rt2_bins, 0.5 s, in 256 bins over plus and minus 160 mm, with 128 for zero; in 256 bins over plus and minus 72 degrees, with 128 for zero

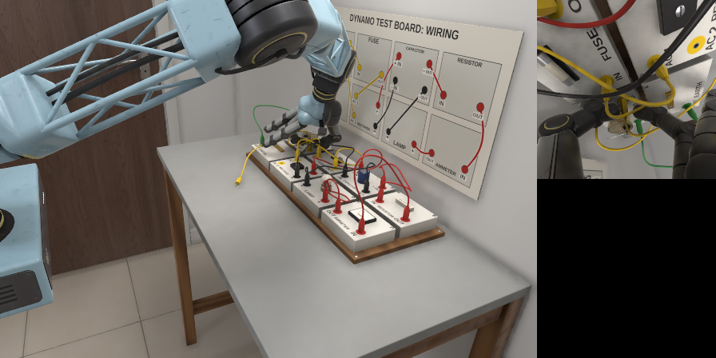R 846 249 61, 6 41 -91, -87 47 15, 17, tips 0 -21 158, 30 121 161, 0 19 160, -30 120 161. Camera 241 -652 503, 42 79 -46, 89 -46 0

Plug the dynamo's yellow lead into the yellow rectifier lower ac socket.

0 128 128 129 128 128 128 225 128 130 128 128 128 128 128 126 129 128 130 127
